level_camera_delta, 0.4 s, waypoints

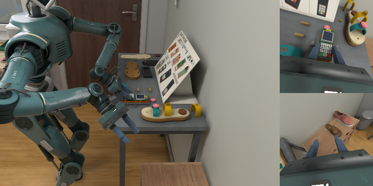R -3 603 641, 70 57 -43, -53 1 -85, 53. L -22 701 1058, 79 61 4, 5 0 -100, 42. Base. Camera 749, 3 55 84, 100 -5 0

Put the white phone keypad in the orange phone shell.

R501500500500500500500 L498501500500500501497 B500500500
